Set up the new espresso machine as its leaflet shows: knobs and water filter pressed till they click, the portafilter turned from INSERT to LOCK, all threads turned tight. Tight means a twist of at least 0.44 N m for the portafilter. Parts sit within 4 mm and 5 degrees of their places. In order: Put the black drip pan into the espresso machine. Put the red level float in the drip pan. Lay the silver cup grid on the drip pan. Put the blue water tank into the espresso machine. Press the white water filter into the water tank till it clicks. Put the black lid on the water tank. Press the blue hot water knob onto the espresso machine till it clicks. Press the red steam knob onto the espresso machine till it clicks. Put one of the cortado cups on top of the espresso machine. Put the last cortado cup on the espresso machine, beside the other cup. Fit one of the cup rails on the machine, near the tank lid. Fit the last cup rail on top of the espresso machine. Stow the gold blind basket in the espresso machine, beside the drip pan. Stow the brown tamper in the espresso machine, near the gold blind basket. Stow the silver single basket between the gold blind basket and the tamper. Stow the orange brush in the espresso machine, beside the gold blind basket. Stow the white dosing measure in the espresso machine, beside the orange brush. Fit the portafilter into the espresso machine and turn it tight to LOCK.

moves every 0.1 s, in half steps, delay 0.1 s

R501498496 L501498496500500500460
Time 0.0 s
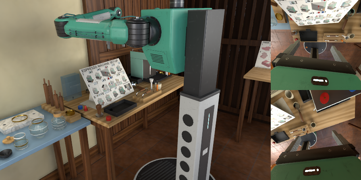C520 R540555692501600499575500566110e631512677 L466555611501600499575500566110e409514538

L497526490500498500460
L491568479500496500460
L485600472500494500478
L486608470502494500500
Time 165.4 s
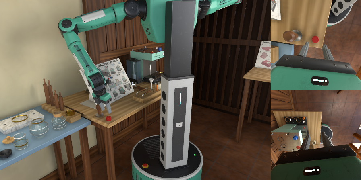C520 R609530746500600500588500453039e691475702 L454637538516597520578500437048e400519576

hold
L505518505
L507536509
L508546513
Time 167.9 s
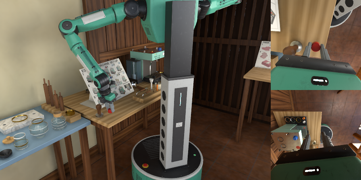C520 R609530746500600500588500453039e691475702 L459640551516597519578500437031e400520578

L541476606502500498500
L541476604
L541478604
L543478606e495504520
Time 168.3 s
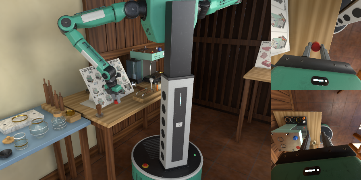C520 R609530747500600500588500453039e691475702 L467635573516597519578499437031e398515580

L541476604
L541476606
L541478606
L539478604
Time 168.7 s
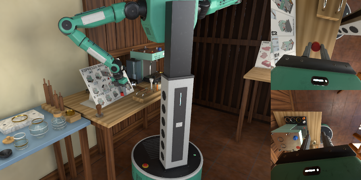C520 R609530747500600500588500453039e691475702 L477630599516597519578500437031e397518585

L541476604
L541476604
L541478604e506550551
L539478606
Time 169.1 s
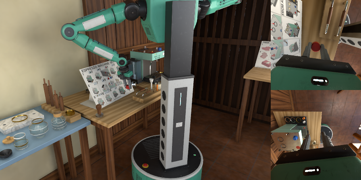C520 R610530746500600500588500453039e691475702 L485626621516597519578499437031e398527593

L541476606
L541476604
L539476602502500500500
L539472604e519546585
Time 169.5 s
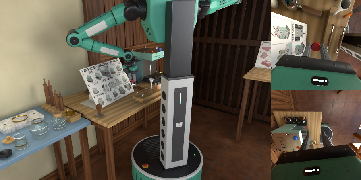C520 R610530747500600500588500453039e691475702 L492622641516597519578500437031e399535603

L539468604e520538593
L537462602
L534456599
L532450597
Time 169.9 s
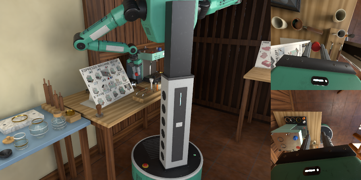C520 R610530747500600500588500453039e691475702 L501614666516597520578500437031e405545626

L530442593
L529436588
L526428584
L522420579e521474585
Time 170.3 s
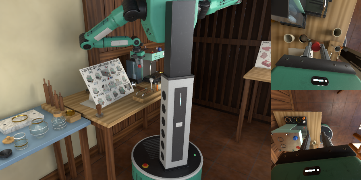C520 R610530747500600500588500453039e691475702 L507601685516597520578500437031e410545643

L521414573
L521412571
L529414570
L539422572
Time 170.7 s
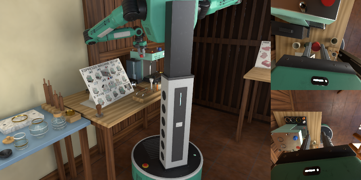C520 R610530747500600500588500453039e692475702 L512583701516597520578500437031e415538660

L553436575
L565452573
L576472566
L577490556e576496570
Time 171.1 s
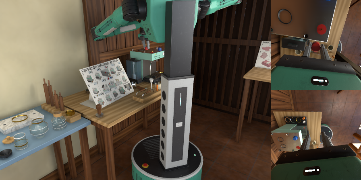C520 R610530747500600499588500453039e692475702 L525573717516597519578500437031e429536678

L558510538
L534522518
L514520504
hold
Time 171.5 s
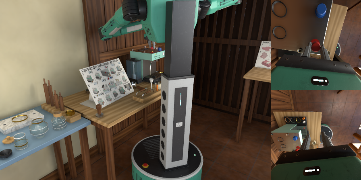C520 R610530747500600499588500453039e691475702 L534576723516597520578500437031e437537684

hold
L498498498500502500500
hold
hold
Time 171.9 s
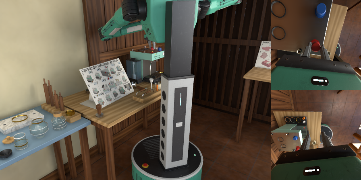C520 R610530747500600500588500453039e691475702 L534577723516597520578500437031e437537684

hold
hold
L497498496
L495498495
hold
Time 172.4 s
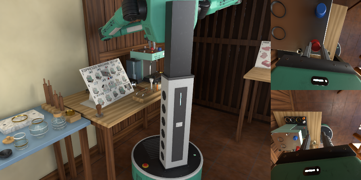C520 R610530747500600499588500453039e692475702 L534576723516597520577500437031e437537684

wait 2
L498500498
L498504500498500500500
L498508500
L500508500
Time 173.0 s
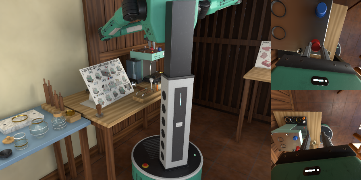C520 R610530747500600499588500453039e692475702 L533577723516597519577500437031e437537684

L500508500
L498510498
L499510496
L498510498
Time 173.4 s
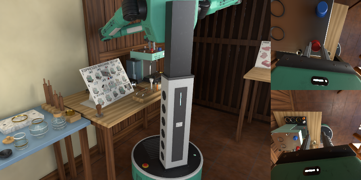C520 R610530747500600499588500453039e692475702 L533579723516597519577499437031e437538684

L498508498
L498508498
L498510498
L498510498
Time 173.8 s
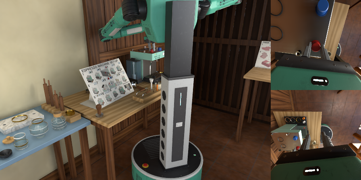C520 R610530747500600499588500453039e692475702 L533581723516597519577499437031e437539683

L499512496
L499516496498500500500
L499522496
L499524496
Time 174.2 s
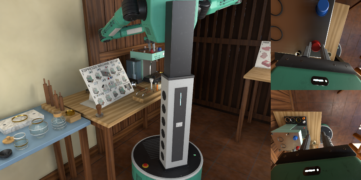C520 R610530746500600500588500453039e691475702 L533582723516597519578500437031e437539683

L498498498500500500500
hold
hold
hold
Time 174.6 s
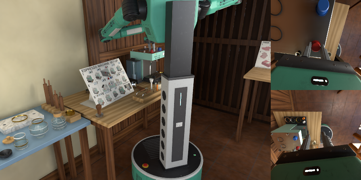C520 R610530747500600499588500453039e691475702 L533582723516597519578499437031e437540682

hold
hold
L498496498
L498492498
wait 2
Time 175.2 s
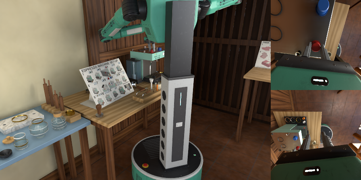C520 R610530747500600499588500453039e691475702 L533582723516597519578499437031e437540683

L498498498
hold
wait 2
L498498498500500500513
hold
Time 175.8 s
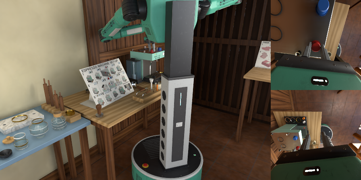C520 R610530747500600500588500453039e692475702 L533582723516597519577500437031e437540683

hold
hold
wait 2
L499492496
L497478494
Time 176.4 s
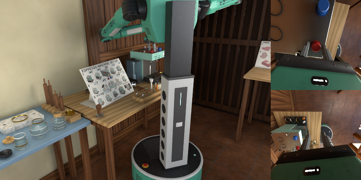C520 R610530747500600499588500453039e692475702 L533582723516597519578500437044e437540683

L493460491
L489446489
L489448489
L493470491
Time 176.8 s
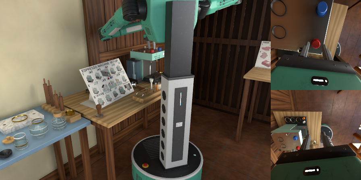C520 R610530747500600499588500453039e692475702 L532575722516597519577499437044e436537684

hold
hold
hold
hold
L504496452500514502528
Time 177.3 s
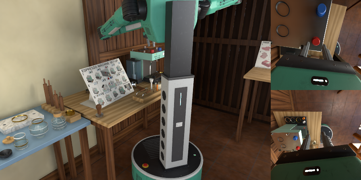C520 R610530747500600499588500453039e692475702 L531571721516597519578499437044e435535684

L509498410498530504500
L521510400495546505500
L533522414493558507500
L541532431493566509500
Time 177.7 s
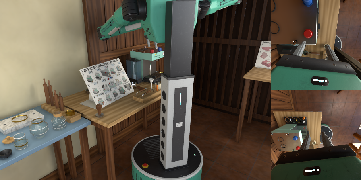C520 R610530746500600499588500453039e692475702 L534572708517597515564500423072e435536683

L542540441495566511500
L533554444496566512500
L525568445499566510500e532508516
L513582445499564510500
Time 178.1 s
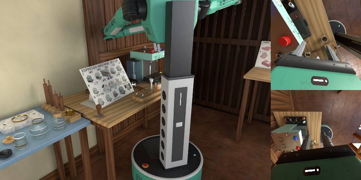C520 R610530747500600499588500453039e691475702 L543582694513599502515500401072e444538689

L507592446501560510500
L500598450501558508500
L498600455503554508500
L493600459503550508500
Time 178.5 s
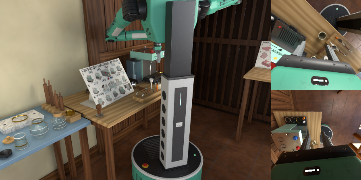C520 R610530747500600500588500453039e691475702 L545600684507600498476500403072e448541689

L491600461503546506500
L490594466503540504500
L489588472503532504500
L492572481502520502500
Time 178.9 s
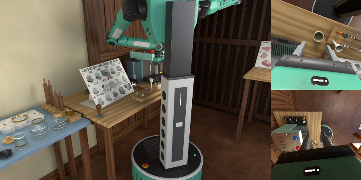C520 R610530747500600499588500453039e691475702 L544621676502600499445500417072e452547687

L497552490502510500500
L499526496
L498508498
hold
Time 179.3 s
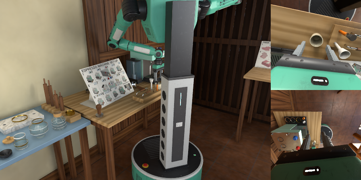C520 R610530747500600499588500453039e691475702 L543633674500600500437500422072e454551685

hold
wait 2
L502498500
hold
hold
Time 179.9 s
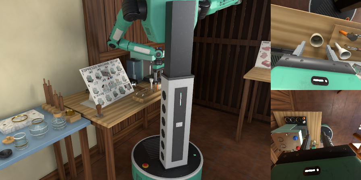C520 R610530747500600499588500453039e691475702 L543633674500600500437500422072e454552685

hold
L499518494
L497538492500500502500e511512493
L497550492e513516492
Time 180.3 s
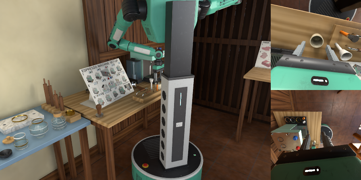C520 R610530747500600499588500453039e691475702 L543637673500600499437499422072e455553684

L499546496
L499540496
L499530496
L498524498
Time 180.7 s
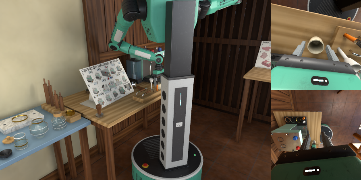C520 R610530747500600499588500453039e691475702 L543645673499600499437499422072e457556683

L498518498
L498510498
hold
hold
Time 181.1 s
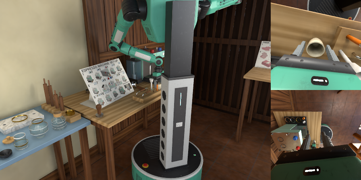C520 R610530747500600499588500453039e691475702 L543648673499600500437499422072e457558681

hold
L500500498500500500460
L500500498500500500460
L500498498500500500460
L498498498500500500490
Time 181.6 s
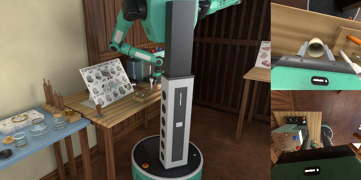C520 R610530747500600499588500453039e691475702 L543648673499600499437499422054e457558681

L498498498500500500490
L498498498500500500490
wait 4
L498476498
L498450500
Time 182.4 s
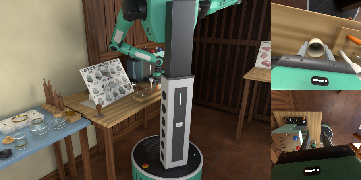C520 R610530747500600499588500453039e691475702 L543648673499600499437499422053e457558681

L493424505
L486408514
L479400522
L477396525e466436528
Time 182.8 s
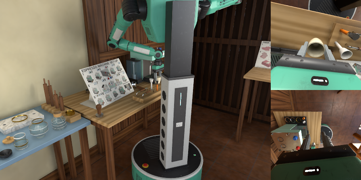C520 R610530747500600499588500453039e691475702 L541631675499600499437499422053e453551685

L474396527500500500500e466432526
L474396527e467432522
L474394529e465430518
L472396531
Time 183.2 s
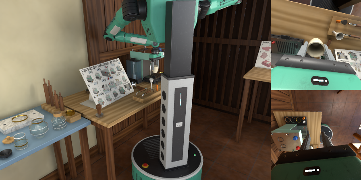C520 R610530747500600499588500453039e691475702 L535607682500600500437499422053e444534691

L471398535
L471400539
L470404545
L469408552
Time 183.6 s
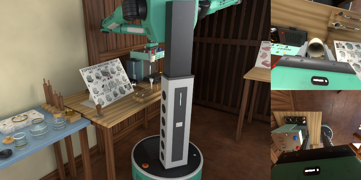C520 R610530747500600499588500453039e691475702 L530588690500600499437499422053e439523692

L468418562
L466428574
L463444586
L464464594502500500500
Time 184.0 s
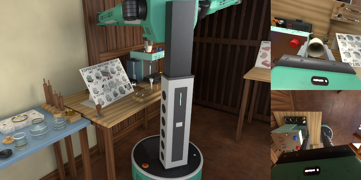C520 R610530747500600500588500453039e692475702 L522571707499600499437499422053e431508690

L463478600
L464488604e498480502
L466496605
L467502603
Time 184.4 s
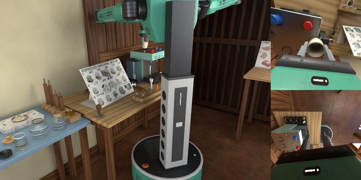C520 R610530747500600500588500453039e692475702 L516569726499600499437499422053e430505690

L470508595
L471512587
L480520562
L487526537
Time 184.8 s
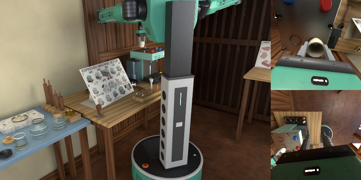C520 R610530747500600499588500453039e692475702 L509571747500600499437499422053e434505693

L494520513
L498508500502500498500
hold
L499498496
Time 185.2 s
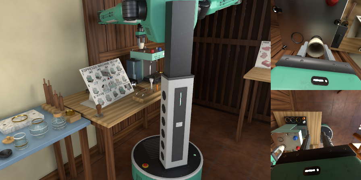C520 R610530747500600500588500453039e692475702 L509574749500600500437500422053e434507693

hold
L496502498500500502500
L495506495
L495508495
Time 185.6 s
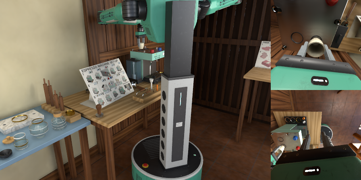C520 R610530747500600499588500453039e692475702 L508575749499600500437499422053e435507693

L495506495
L496506498
L498508498
L500510498
